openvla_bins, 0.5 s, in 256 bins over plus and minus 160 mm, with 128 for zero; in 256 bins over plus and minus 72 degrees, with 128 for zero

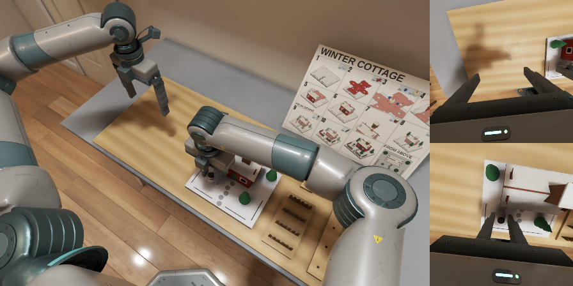R -10 102 769, 3 54 84, 83 46 -32, 36. L -208 -128 781, 3 54 84, 83 45 -32, 128. Base. Camera 759, -2 -54 -84

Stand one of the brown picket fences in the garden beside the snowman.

165 136 71 129 150 162 73 128 128 128 128 128 128 255 128 128 128
